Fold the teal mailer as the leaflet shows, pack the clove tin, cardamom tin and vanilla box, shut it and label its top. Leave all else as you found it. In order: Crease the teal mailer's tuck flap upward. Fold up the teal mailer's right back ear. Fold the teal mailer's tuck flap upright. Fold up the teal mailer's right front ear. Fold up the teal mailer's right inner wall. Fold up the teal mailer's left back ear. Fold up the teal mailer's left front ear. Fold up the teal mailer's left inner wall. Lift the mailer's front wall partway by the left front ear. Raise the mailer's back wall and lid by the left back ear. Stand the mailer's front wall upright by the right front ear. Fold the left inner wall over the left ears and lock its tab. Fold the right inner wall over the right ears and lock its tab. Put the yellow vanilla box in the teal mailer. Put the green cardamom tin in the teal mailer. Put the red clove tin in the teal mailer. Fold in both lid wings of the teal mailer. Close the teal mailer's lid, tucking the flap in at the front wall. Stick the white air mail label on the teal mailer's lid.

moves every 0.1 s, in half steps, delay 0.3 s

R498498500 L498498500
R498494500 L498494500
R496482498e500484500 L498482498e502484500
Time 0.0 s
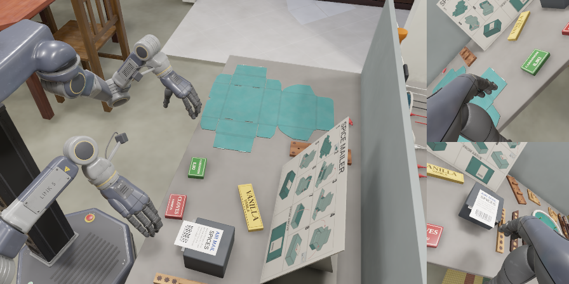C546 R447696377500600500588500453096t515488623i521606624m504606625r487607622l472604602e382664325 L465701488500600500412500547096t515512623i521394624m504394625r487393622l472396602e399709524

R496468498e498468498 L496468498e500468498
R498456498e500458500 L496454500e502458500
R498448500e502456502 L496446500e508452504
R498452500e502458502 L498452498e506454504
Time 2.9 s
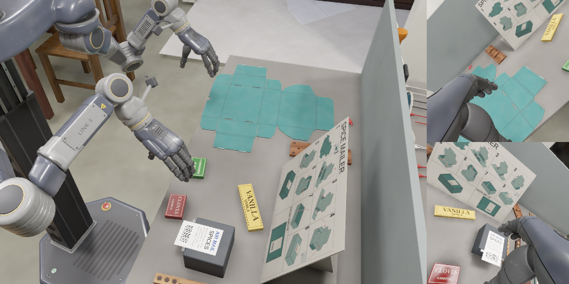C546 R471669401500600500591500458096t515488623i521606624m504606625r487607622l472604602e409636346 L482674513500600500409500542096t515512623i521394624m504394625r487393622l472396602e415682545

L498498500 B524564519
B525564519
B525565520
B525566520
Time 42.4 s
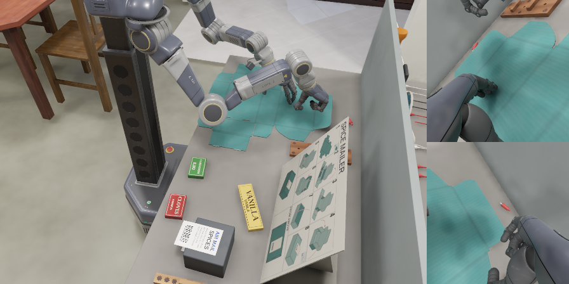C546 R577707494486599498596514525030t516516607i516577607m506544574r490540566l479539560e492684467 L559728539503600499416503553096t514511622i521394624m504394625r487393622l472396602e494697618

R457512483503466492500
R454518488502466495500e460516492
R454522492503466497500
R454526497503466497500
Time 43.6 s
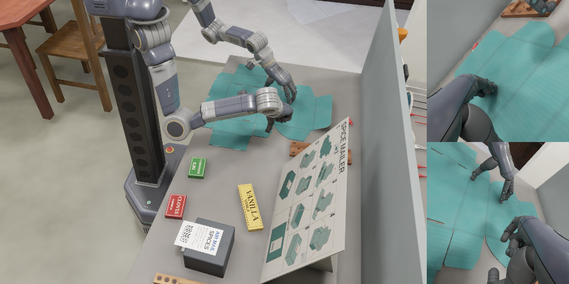C546 R547719487503600504551496586030t516516607i516577607m506544574r490540566l479539560e466697467 L559727539503600499416503553096t514511622i521394624m504394625r487393622l472396602e494697618

R499524503500496500500
R503510501
R502504499
hold
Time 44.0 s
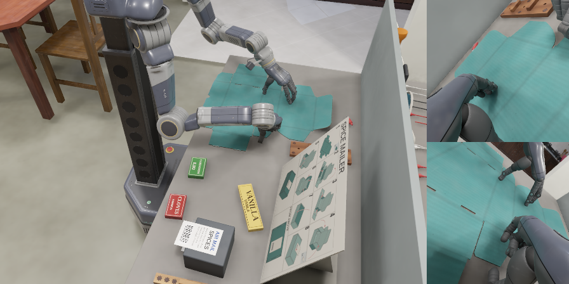C546 R540731488502600505537495593030t516516607i516577607m506544574r490540566l479539560e461700470 L559727539503600499415503553096t514511622i521394624m504394625r487393622l472396602e494697618

Rt501500500 Lm498496500
Ri500501501
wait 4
Rt500499500
hold
Ri499501501 Lm499496500
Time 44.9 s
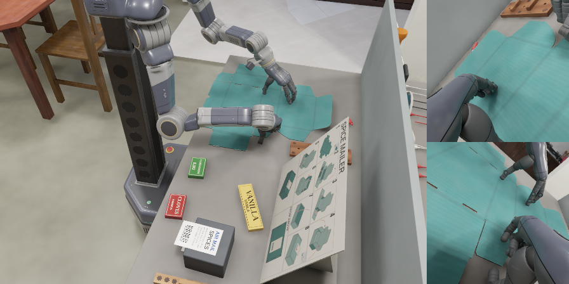C546 R540732488502600505536495593030t516516607i516577607m506544574r490540566l479539560e461700470 L559728539503600499415503553096t514511622i521394624m504393625r487393622l472396602e494697618

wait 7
Lm498497501
hold
Ri499502501
hold
Rt501499501
Lm499497501
hold
Rt501499500
hold
hold
Ri499502501
hold
Rt500499500
hold
hold
Ri499503501
hold
Lm498497502
hold
hold
hold
Ri500501500 Lm499497500
hold
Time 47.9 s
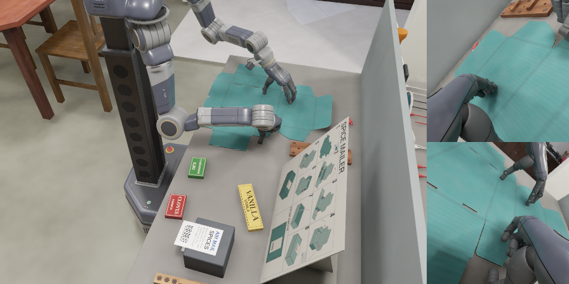C546 R540732488502600505536495593030t516516607i516578608m506544574r490540566l479539560e461700470 L559727539503600499415503553096t514511622i521394624m504394626r487393622l472396602e494697618

Rt499500500
hold
hold
hold
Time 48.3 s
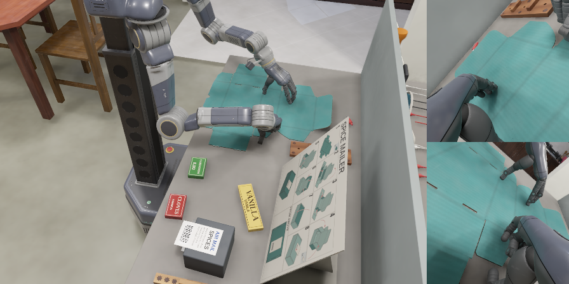C546 R540732488502600505536495593031t516516607i516579607m506544574r490540566l479539560e461700470 L559727539503600499415503553096t514511622i521394624m504394626r487393622l472396602e494697618

hold
Ri499500501 Lm498497500
hold
Ri500499501
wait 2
R501504514500502500500
R501504525500504500500
R502504521 Lm499497501
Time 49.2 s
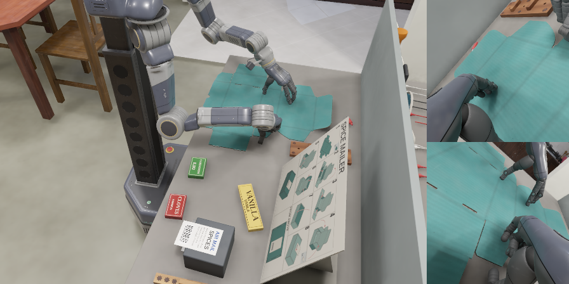C546 R540732488502600505536495593030t516516607i516578608m506544574r490540566l479539560e461700470 L559728539503600499415503553096t514511622i521394624m504393625r487393622l472396602e495697618

R502504510
R503502507t501500500
R503498507
R503492507t502501499
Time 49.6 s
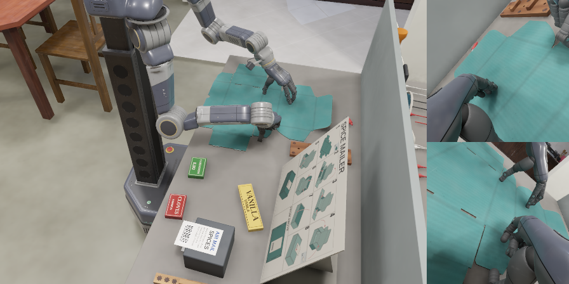C546 R540732491503600505538494592030t515515607i516577608m506544574r490540566l479539560e460700472 L559728539503600499415503553096t514511622i521394624m504393625r487393622l472396602e495697618

R503488507t502502499
R501484508i500500499
R502478512501500502500
R505468519t502503498
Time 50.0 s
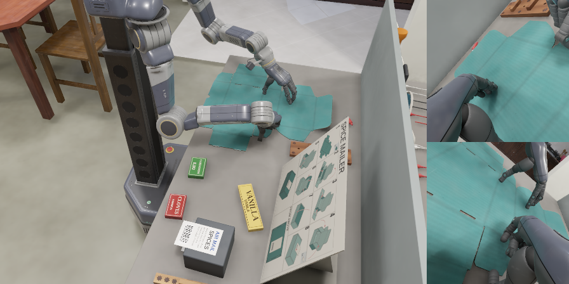C546 R540731491503600505538495592032t515514608i516578608m506544574r490540566l479539560e460700472 L559728539503600499415503553096t514511622i521394624m504394625r487393622l472396602e494697618

R507458529
R510456541504500499500t502504498
R512458553509500496500 Lm499496501
R514468563519500495500t501504498
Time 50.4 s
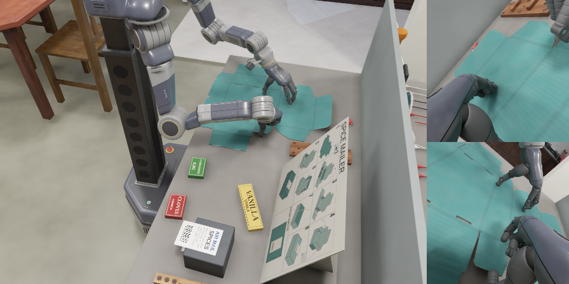C546 R541726492502600504538495593032t516514608i516578607m506544574r490540566l479539560e462700471 L559728539503600499415503553096t514511622i521394624m504394625r487393622l472396602e494697618

R515482567531500490500t501504498
R518502568534500489500
R518518564531500490500t502498500
R516536558519500495500t502496501 Lm499497501
